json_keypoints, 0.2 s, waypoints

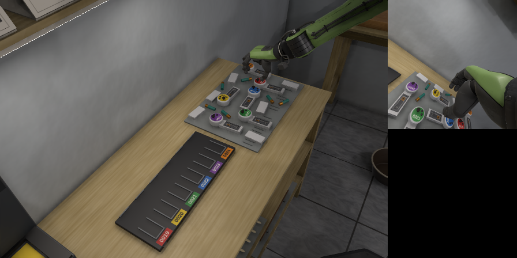R 335 -641 224, 8 -23 -97, 65 -72 23, 49, tips 15 14 124, 24 78 126, 6 79 125, -10 40 66. Base. Camera 686 304 918, -9 -71 -70, -98 17 -5
{"arm": {"points": [325.7, -613.2, 340.3, 312.9, -615.9, 216.2, 357.7, -665.7, 231.7], "thumb": [15.2, 14.3, 124.3], "index": [23.7, 77.6, 125.6], "middle": [6.0, 78.7, 125.4], "ring": [-10.1, 40.3, 66.1]}, "base": [0.0, 0.0, 0.000]}

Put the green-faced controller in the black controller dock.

{"arm": {"points": [327.5, -639.9, 341.5, 324.3, -648.9, 219.0, 346.5, -694.6, 233.1], "thumb": [15.7, 22.0, 123.3], "index": [23.2, 73.2, 125.1], "middle": [6.0, 74.4, 124.4], "ring": [-10.1, 40.3, 65.1]}}
